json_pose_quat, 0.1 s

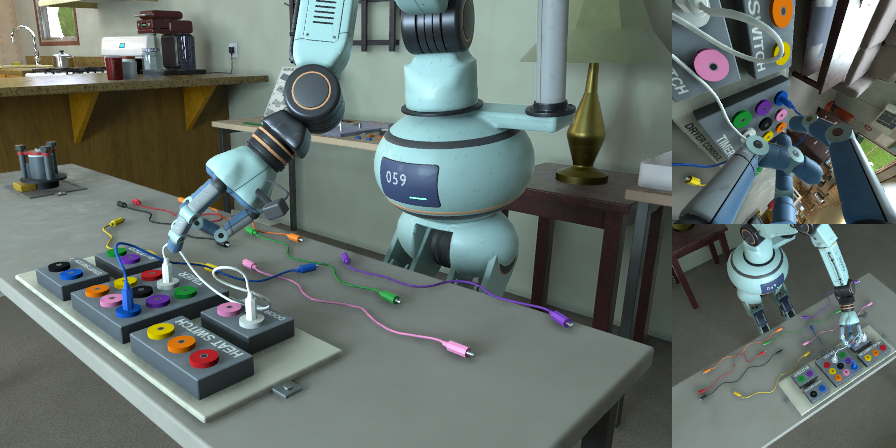R 607 77 828, 64 -31 -70, 55 -45 70, 24, tips 0 28 102, 13 8 146, -14 8 146. Base. Camera 977 730 1068, -67 -68 -28, -71 70 -1
{"arm": {"position": [0.607, 0.077, 0.828], "rotation": [0.310, 0.820, 0.421, 0.231], "gripper": 0.024, "thumb": [0.000, 0.028, 0.102], "index": [0.013, 0.008, 0.146], "middle": [-0.014, 0.008, 0.146]}, "base": [0.000, 0.000, 0.000]}

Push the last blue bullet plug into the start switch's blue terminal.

{"arm": {"position": [0.590, 0.077, 0.831], "rotation": [0.240, 0.825, 0.457, 0.229], "thumb": [0.000, 0.028, 0.101]}}
